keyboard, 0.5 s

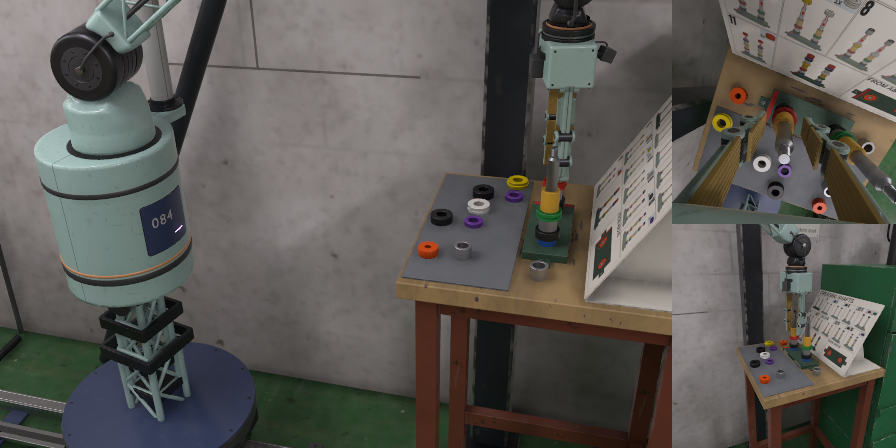R 380 667 1383, 0 100 0, -6 0 -100, 59. Base. Camera 1653, -3 49 87, 100 5 0

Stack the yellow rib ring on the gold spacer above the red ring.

> a33 r3 w4 q2
